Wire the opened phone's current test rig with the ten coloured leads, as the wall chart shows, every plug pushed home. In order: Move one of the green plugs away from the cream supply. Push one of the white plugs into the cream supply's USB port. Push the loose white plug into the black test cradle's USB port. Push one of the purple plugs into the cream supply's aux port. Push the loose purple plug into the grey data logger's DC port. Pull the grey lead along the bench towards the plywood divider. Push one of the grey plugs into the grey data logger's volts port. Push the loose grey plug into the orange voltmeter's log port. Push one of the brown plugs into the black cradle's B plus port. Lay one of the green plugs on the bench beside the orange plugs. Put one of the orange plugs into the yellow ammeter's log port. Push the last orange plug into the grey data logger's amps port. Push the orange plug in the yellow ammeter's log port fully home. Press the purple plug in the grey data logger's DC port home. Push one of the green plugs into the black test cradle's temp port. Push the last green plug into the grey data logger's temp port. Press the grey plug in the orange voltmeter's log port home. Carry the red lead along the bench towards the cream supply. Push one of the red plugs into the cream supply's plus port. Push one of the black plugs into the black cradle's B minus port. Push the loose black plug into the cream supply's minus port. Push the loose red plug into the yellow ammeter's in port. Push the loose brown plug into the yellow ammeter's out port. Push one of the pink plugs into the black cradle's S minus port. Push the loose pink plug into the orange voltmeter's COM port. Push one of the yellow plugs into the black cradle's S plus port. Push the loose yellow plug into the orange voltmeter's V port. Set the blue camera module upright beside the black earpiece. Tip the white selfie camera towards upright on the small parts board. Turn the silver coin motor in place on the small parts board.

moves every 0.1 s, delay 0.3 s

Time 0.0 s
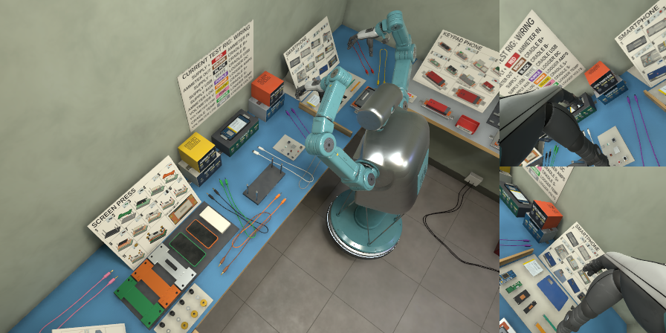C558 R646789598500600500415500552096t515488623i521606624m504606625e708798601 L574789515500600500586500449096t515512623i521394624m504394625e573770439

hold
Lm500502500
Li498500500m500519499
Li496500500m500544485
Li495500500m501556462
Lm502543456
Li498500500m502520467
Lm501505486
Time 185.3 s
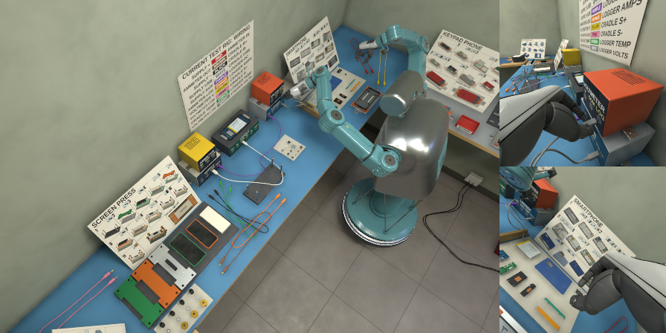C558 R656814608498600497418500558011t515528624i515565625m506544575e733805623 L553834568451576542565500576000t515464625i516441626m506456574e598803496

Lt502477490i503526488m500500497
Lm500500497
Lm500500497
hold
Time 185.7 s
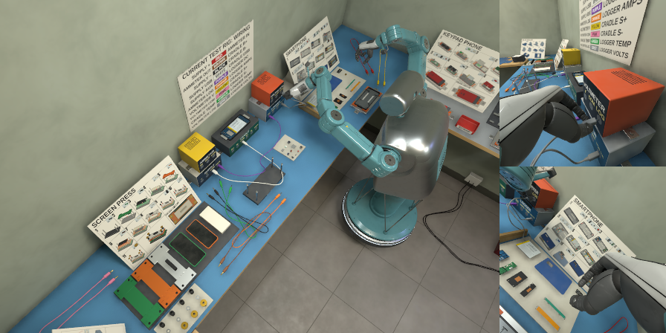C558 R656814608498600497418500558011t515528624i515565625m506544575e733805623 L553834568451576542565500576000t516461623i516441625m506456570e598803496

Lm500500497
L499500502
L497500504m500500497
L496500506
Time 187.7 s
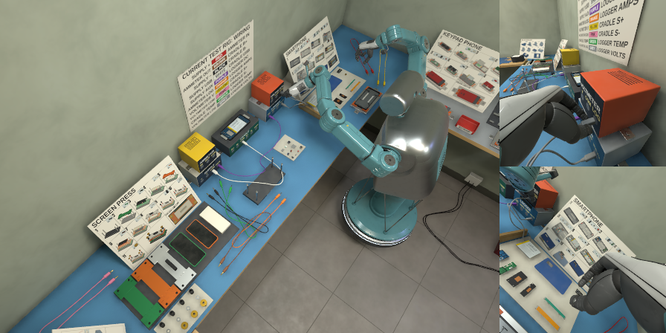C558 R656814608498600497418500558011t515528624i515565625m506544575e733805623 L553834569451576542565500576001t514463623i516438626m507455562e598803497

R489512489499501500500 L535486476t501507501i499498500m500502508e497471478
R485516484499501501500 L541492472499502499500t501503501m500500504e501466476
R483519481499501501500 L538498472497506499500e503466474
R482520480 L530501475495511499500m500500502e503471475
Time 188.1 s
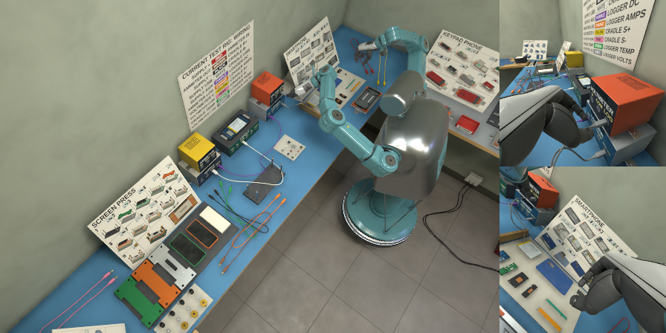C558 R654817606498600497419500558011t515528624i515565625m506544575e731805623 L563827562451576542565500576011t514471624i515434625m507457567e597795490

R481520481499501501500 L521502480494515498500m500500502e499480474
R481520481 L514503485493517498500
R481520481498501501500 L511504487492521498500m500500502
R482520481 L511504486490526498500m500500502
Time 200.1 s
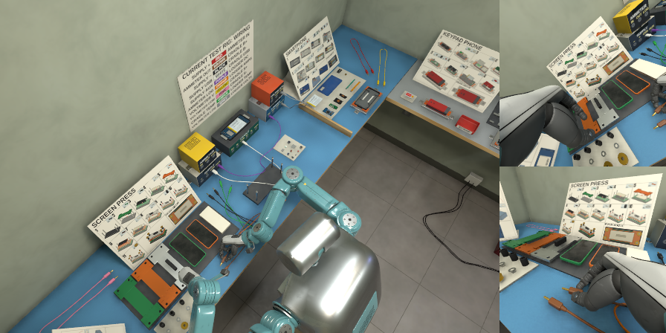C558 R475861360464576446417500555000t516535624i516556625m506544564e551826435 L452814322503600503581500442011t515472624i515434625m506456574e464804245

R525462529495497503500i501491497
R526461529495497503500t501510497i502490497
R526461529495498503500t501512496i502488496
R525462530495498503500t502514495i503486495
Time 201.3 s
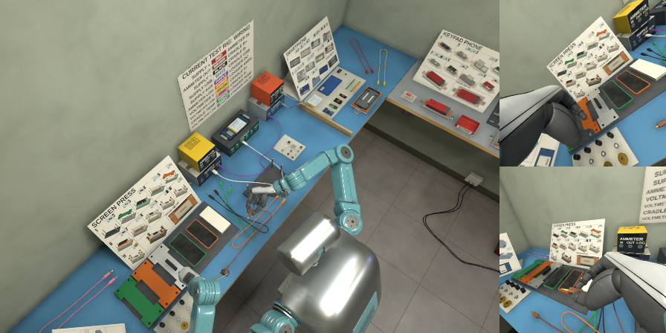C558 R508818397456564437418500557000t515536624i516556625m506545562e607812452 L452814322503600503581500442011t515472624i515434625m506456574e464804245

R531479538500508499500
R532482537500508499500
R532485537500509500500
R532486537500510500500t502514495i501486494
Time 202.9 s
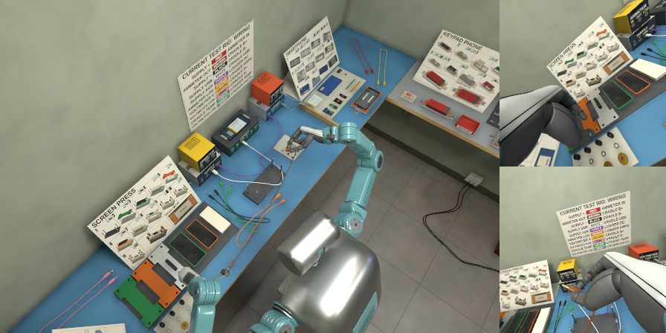C558 R545771439426555461453500588001t517535624i516556625m506545562e631807445 L452814322502600503581500442011t515472624i515434625m506456574e464804245

R501460498498505504500t500508498
R502460498498505504500t500510497i502490497
R502461498498505505500t500512496i502488496
R502465499498505505500t500514495i502486495
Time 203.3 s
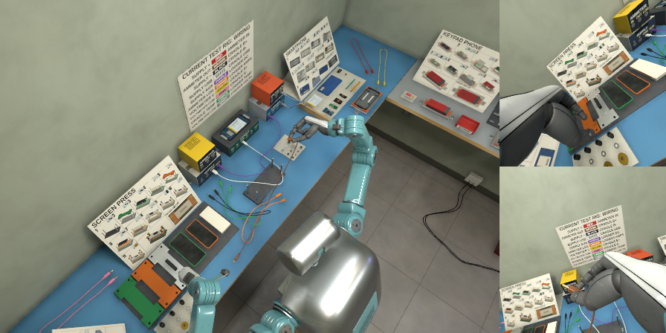C558 R545754439420549465459499591001t517535624i516556625m506545562e623797445 L452814322502600503581500442011t515472624i515434625m506456574e464804245

R501473499t501512496i502488495e492482492
R500481499499502502500t501510497i502490496e496486493
R500490500t500507498i501493497
R500497500500501501500
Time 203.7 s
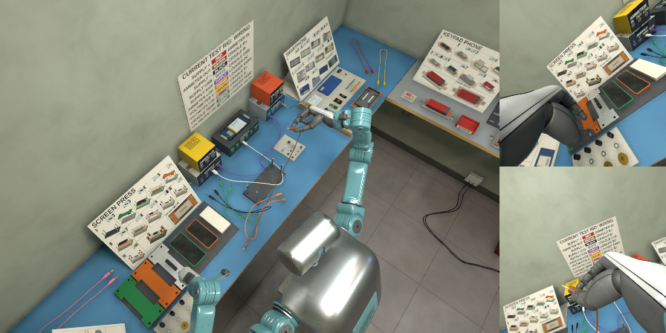C558 R546738438416543469465500594000t517535624i516556625m506545562e617787442 L452814322502600503581500442011t515472624i515434625m506456574e464804245

hold
Ri501492498
hold
hold
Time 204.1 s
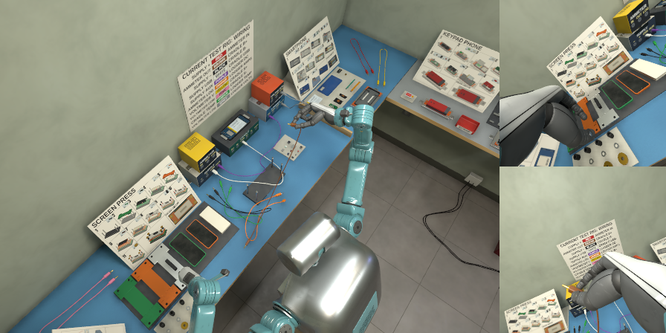C558 R546736438415542470466500594001t516535624i516557625m506545562e617785441 L452814322503600503581500442011t515472624i515434625m506456574e464804245

hold
hold
hold
hold
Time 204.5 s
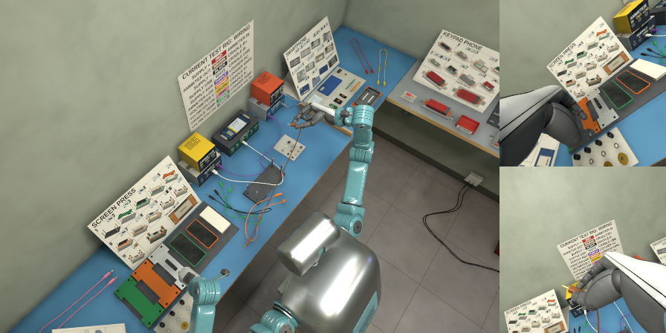C558 R546736438415542470466500594001t516535624i516557626m506545562e617785441 L452814322503600503581500442011t515472624i515434625m506456574e464804245

hold
hold
hold
hold
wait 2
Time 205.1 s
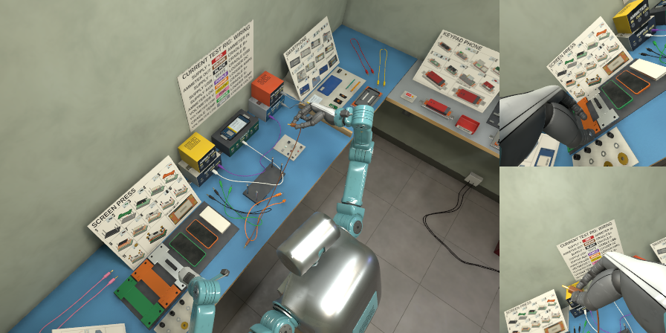C558 R546736438415542470466500594001t516535624i516557626m506545562e617786441 L452814322503600503581500442011t515472624i515434625m506456574e464804245

hold
hold
hold
hold
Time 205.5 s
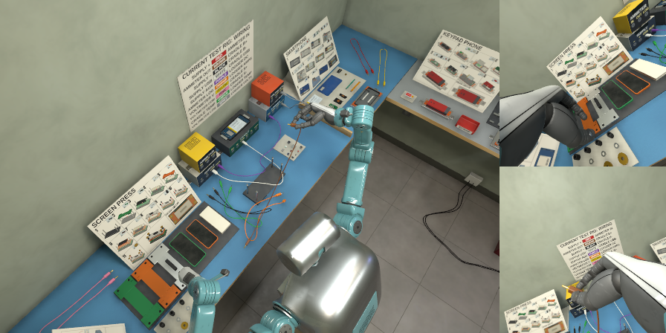C558 R546736438415542470466500594001t516535624i516557626m506545562e617786441 L452814322503600503581500442011t515472624i515434625m506456574e464804245

hold
hold
hold
hold
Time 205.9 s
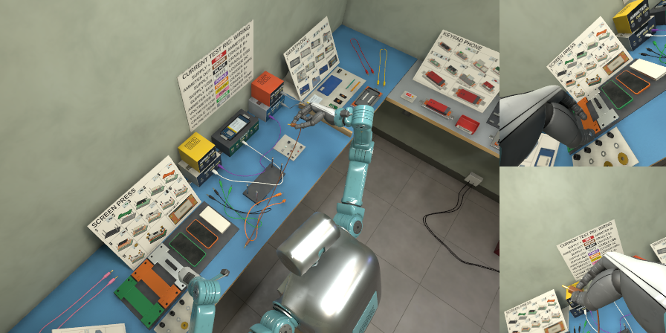C558 R546736438415542470466500594001t516535624i516557626m506545562e617786441 L452814322503600503581500442011t515472624i515434625m506456574e464804245

hold
hold
hold
hold
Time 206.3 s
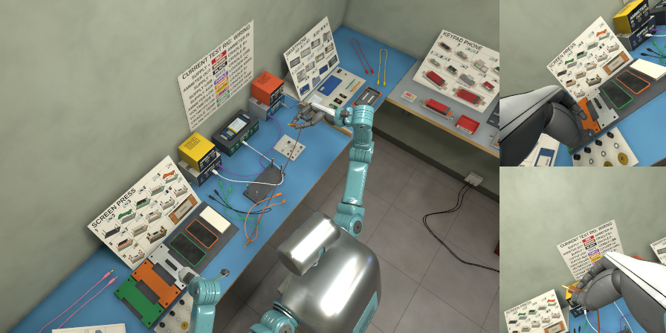C558 R546736438415542470466500594001t516535624i516557626m506545562e617786441 L452814322503600503581500442011t515472624i515434625m506456574e464804245

hold
hold
hold
hold
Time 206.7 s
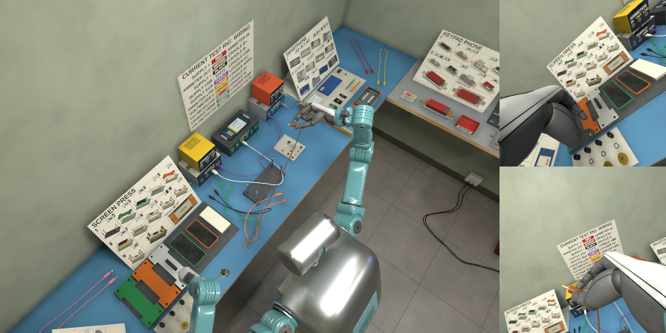C558 R546736438415542470466500594001t516535624i516557626m506545562e617786441 L452814322503600503581500442011t515472624i515434625m506456574e464804245

hold
hold
hold
hold
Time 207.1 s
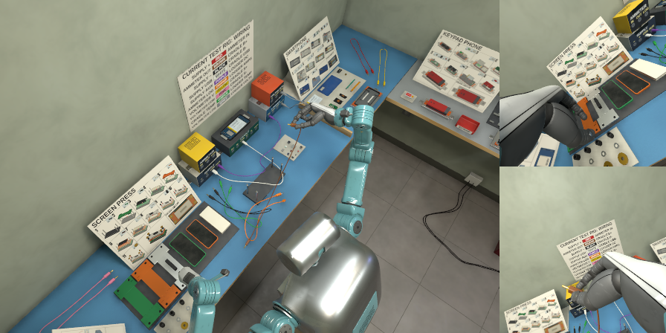C558 R546736438415542470466500594001t516535624i516557626m506545562e617786441 L452814322503600503581500442011t515472624i515434625m506456574e464804245

R500496500499500502500
R500491499498500505500e496500501
R500484498497501508500e493500501
R500480498496501510500e494498500
R500476497496501512500e494498500
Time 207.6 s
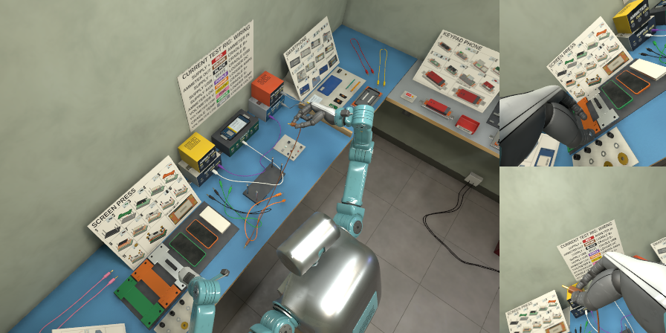C558 R546734438413539469466500594001t516535624i516557626m506545562e616785441 L452814322503600503581500442011t515472624i515434625m506456574e464804245

R500474497496501514500e490498501
R499473496495501514500e490498500
R498474497495501513500t499506498
R499474495496501512500
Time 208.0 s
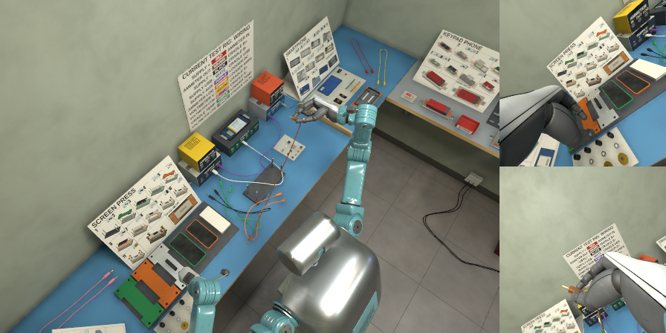C558 R546724437408522469468500595001t516535624i516557626m506545562e613785441 L452814322502600503581500442011t515472624i515434625m506456574e464804245

R498474494497501510500e489492496
R496475494497500508500e484490495
R494477494498500506500e485488493
R494477494498500505500t501509497i502490496
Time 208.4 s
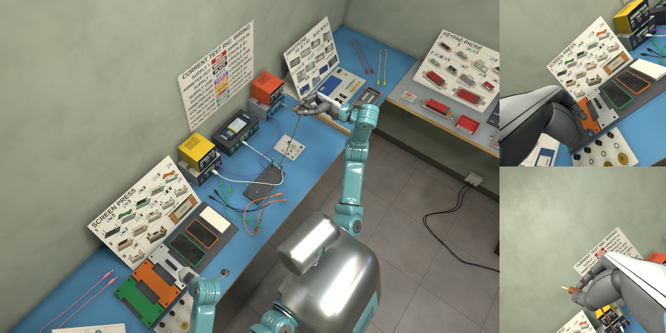C558 R545712435405504469469500595001t515535624i516556626m506545562e609782440 L452814322502600503581500442011t515472624i515434625m506456574e463804245

R494477492499499504500t501507498i501492497
R493477492499499503500t501508498i501491497
R493478493499499503500t502510497i502490496
R494478493499500503500t501509498i501492497e488485486
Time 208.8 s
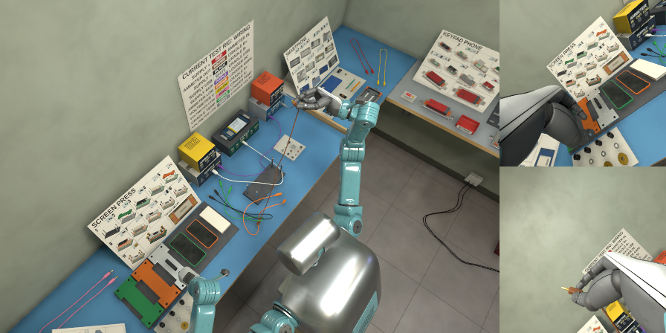C558 R542702432405497468468500595001t515535624i516556625m506545562e603776436 L452814322502600503581500442011t515472624i515434625m506456574e464804245

R495480493499500503500t502510497i502490496e486486486
R495484494t501508498i501493498e489489487
R496489496500499501500i501492497
R499493498i501493498
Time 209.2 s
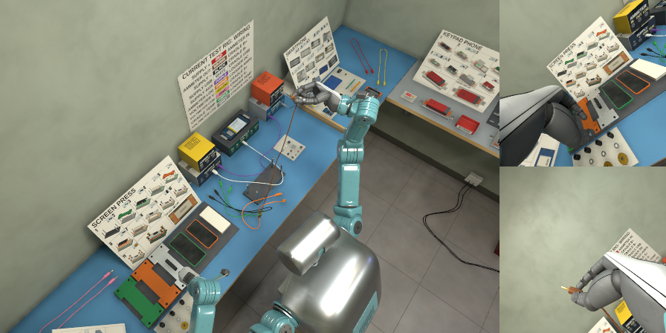C558 R539692429406492467467500594001t516535624i516556625m506545562e598769430 L452814322503600503581500442011t515472624i515434625m506456574e464804245

R500497499500500501500t501507498
hold
Ri501492497
hold
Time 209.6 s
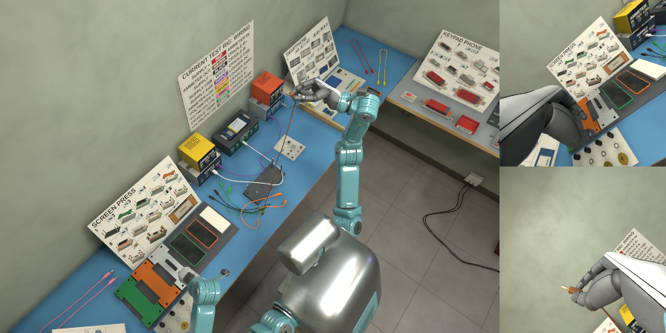C558 R539689428406492466466500594001t516535624i516556625m506545562e597767427 L452814322502600503581500442011t515472624i515434625m506456574e463804245

hold
hold
hold
hold
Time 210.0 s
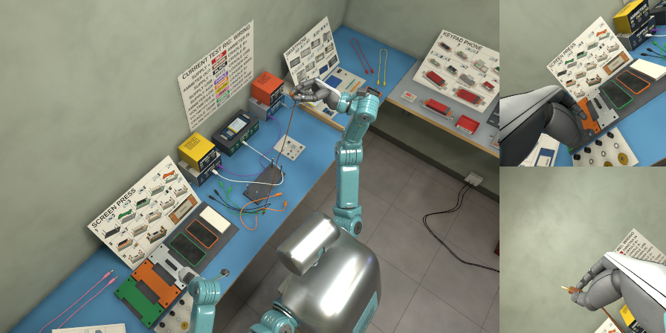C558 R539690428406491466466500594001t516535624i516556625m506545562e597767427 L452814322503600503581500442011t515472624i515434625m506456574e464804245

hold
hold
hold
hold
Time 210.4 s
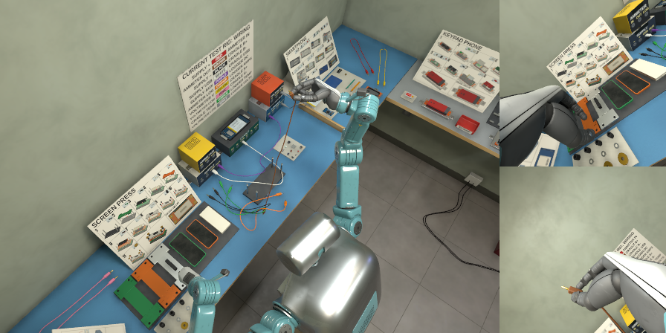C558 R539690428406491466466500594001t516535624i516556625m506545562e597767427 L452814322503600503581500442011t515472624i515434625m506456574e464804245

hold
L504504506
L508508514501501500500
L514513525502503499500
L519518534502504498500
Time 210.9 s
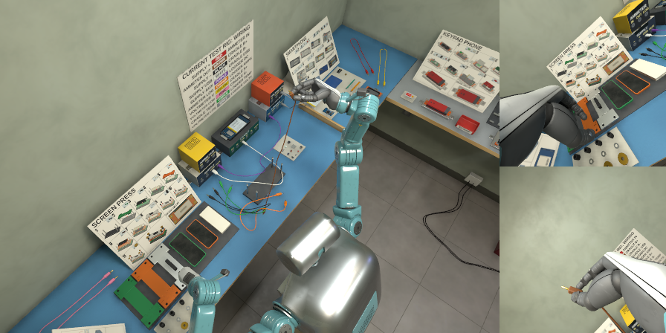C558 R539690428406491466466500594001t516535624i516556625m506545562e597767427 L452814323503600503581500442011t515472624i515434625m506456574e463804245

L523522540502504498500
L525523542503504497500e490491527
L525522542504504497500e491491529
L525522542504504497500e491492533
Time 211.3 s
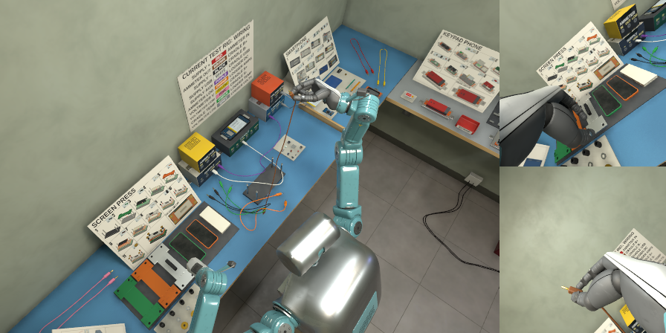C558 R539690428406491467466500594001t516535624i516556625m506545562e597767427 L460821336505600505579499438011t515472624i515434625m506456574e460802253

L525523543503505498500e491493538
L525523542503505498500
L525523542504505497500
L524523542504504497500
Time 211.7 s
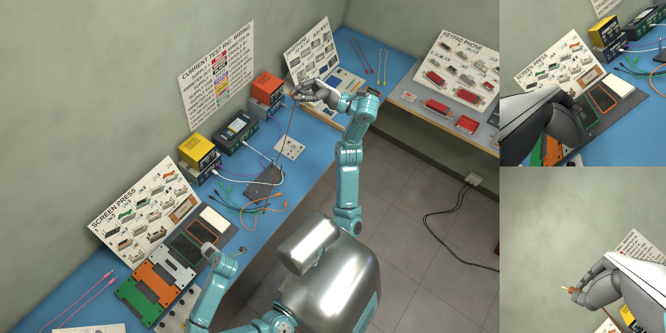C558 R539690428406491466466500594001t516535624i516556625m506545562e597767427 L471831354509599509574499433011t515472624i515434625m506456574e456798268

L523522541503504498500
L522520538503504498500
L516515529503503498500e501503529
L511510519
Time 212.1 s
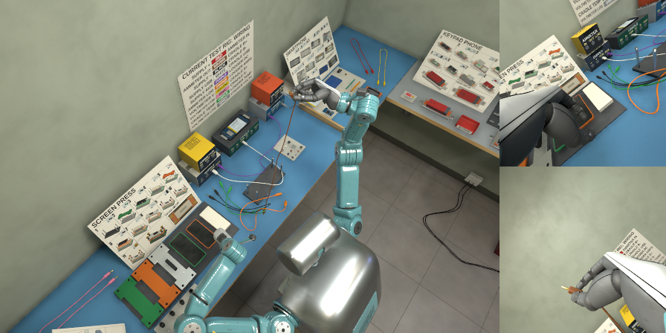C558 R539690428406491466466500594001t516535624i516556625m506545562e597767427 L482842374513598512569499428011t515472624i515434625m506456574e453799286

L505504509
L502502503
hold
hold
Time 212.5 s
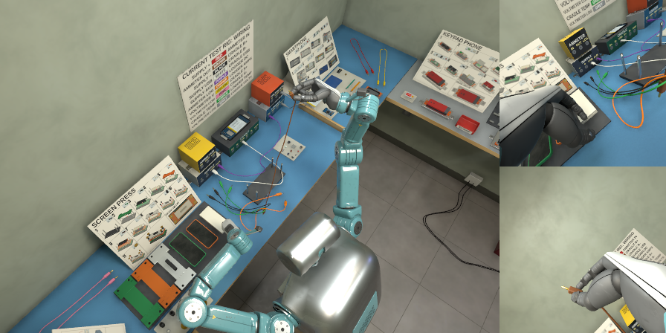C558 R539690428406491466466500594001t516535624i516556625m506545562e597767427 L487845381515598514568500427011t515472624i515434625m506456574e454799296

Rt502508498i501493498
hold
hold
hold
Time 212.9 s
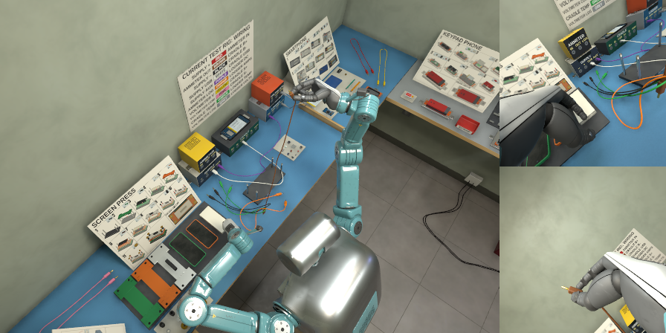C558 R539690428406491466466500594001t516535624i516556625m506545562e597767427 L487846381515598514568500427011t515472624i515434625m506456574e454800296

L500500500500501500500
hold
hold
R498500499499498501500
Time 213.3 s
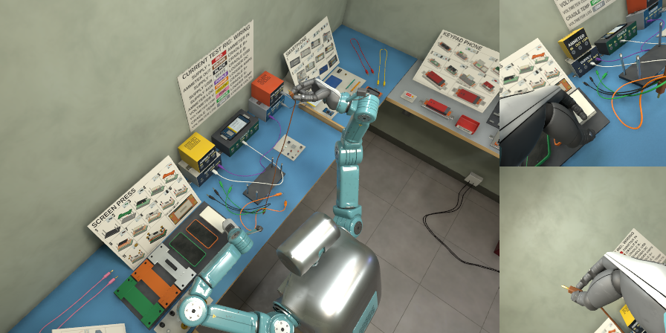C558 R539690428406491466466500594001t516535624i516557626m506545562e597767427 L487846381515598514568500426011t515472624i515434625m506456574e454800296

R494500497499496501500
R489501494498494502500
R484502491497491503500
R479502488497488504500
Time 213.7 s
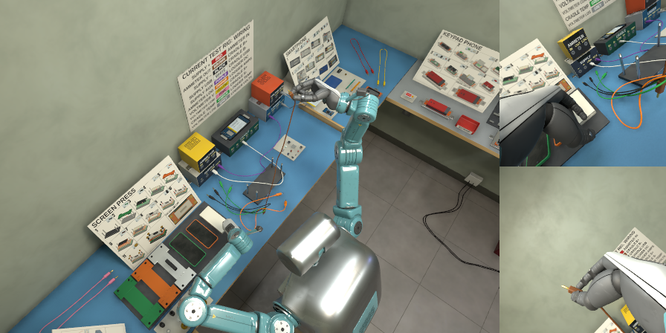C558 R538690427407490464464500593001t516535624i516557626m506545562e596767428 L487846381515598514567500426011t515472624i515434625m506456574e454800296

R476502487496486505500
R474502485496484505500
R473502485496484506500
R473502484495484506500
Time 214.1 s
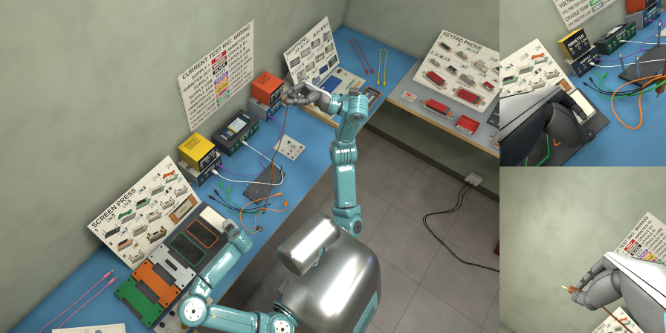C558 R528690421417482448447502585001t517535624i516557626m506545562e590771430 L487846381515598514567500426011t515472624i515434625m506456574e454800296

R472503484495484505500
R473503484496484505500
R473502485496484506500
R476502487496486505500
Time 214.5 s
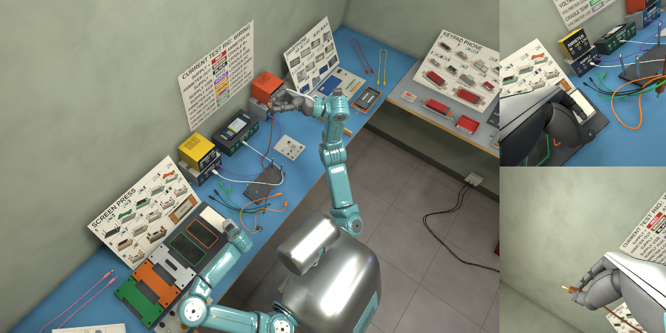C558 R517691414433472431428503570001t517535624i516557626m506545562e581775432 L487846381515598514567500426011t515472624i515434625m506456574e454800296

R479502489496488504500
R485501491497491503500
R489501494498494502500
R494501496499497501500
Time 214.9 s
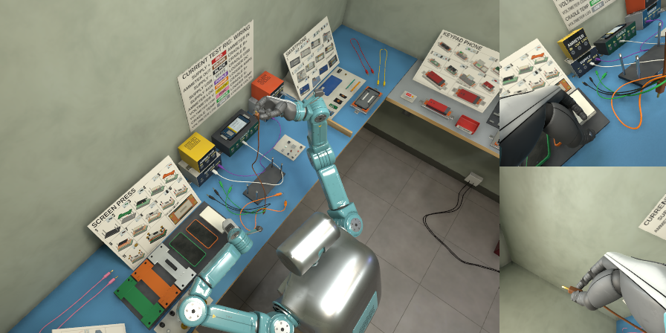C558 R509691408448465422417501556001t517535624i516557626m506545562e571780431 L487846381515598514567500426011t515472624i515434625m506456574e454800296

Rt500507498
hold
hold
hold
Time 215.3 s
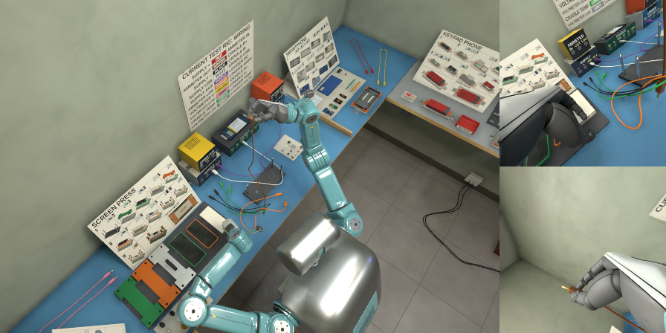C558 R506691406453463420414500551001t517535624i516557626m506545562e568781431 L487846381515598514567500426011t515472624i515434625m506456574e454800296

hold
L505495502502501497500
L511489506505502494500
L519484510508503491500
L525482514510504488500
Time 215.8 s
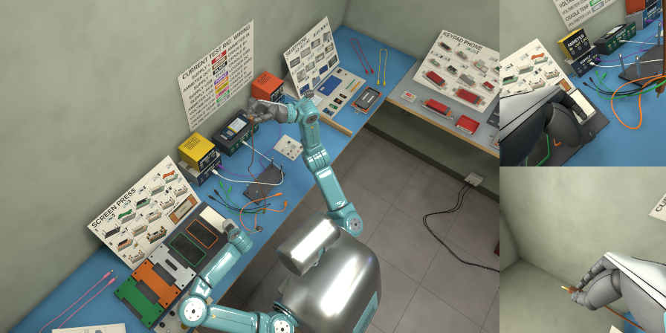C558 R506691406453463420414500551001t516535624i516557626m506545562e568781431 L487845381516598514567500426011t515472624i515434625m506456574e454800296

L528484517511505486500
L528488519511505486500
L528494520510505487500
L528498521510504488500e500511515
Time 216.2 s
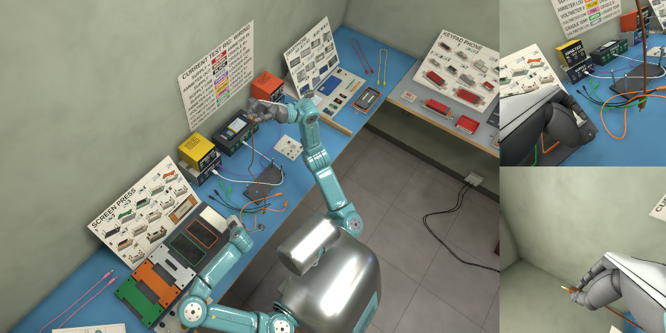C558 R506691406453463420414500551001t516535624i516557626m506545562e569781431 L496838387530592524563500423011t515472624i515434625m506456574e454802297

L523501518508503490500
L517501513506503493500
L509500507503502496500
L503500502501500498500
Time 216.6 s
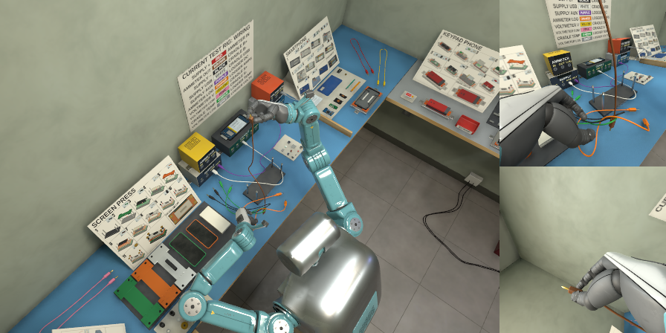C558 R506691407453463420414500551001t516535624i516557626m506545562e569781431 L509836396548581534558500419011t515472624i515434625m506456574e454806303

R500499500
hold
hold
hold
